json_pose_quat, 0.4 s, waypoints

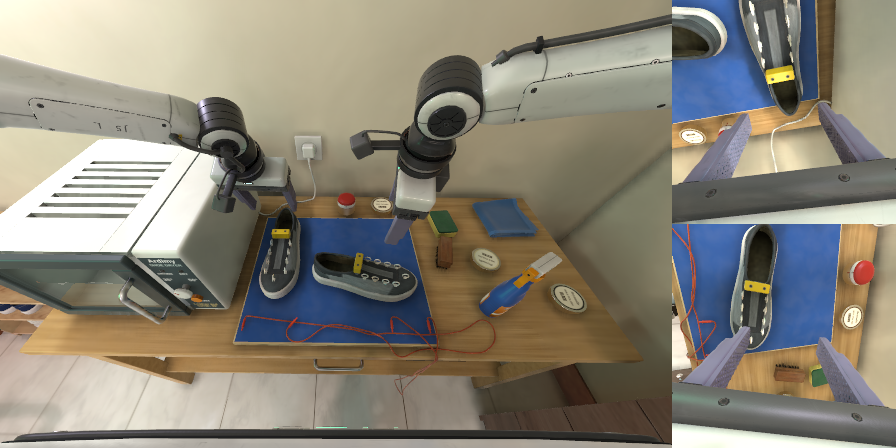R 472 -116 260, 26 -1 -97, 95 -18 26, 88. L 555 152 215, 39 -1 -92, 5 100 0, 88. Base. Head 0 49. Camera 149 0 608, 66 0 -75, 0 -100 0
{"right": {"position": [0.472, -0.116, 0.260], "rotation": [0.086, 0.762, 0.634, 0.098], "gripper": 0.088}, "left": {"position": [0.555, 0.152, 0.215], "rotation": [0.198, 0.023, 0.980, -0.003], "gripper": 0.088}, "base": [0.000, 0.000, 0.000], "head": [0.002, 0.850]}

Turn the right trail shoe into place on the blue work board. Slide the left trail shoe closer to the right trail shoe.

{"right": {"position": [0.467, -0.055, 0.175], "rotation": [0.004, 0.769, 0.639, 0.008], "gripper": 0.072}, "left": {"position": [0.554, 0.152, 0.170], "rotation": [0.197, 0.023, 0.980, -0.003], "gripper": 0.072}, "head": [0.000, 0.849]}
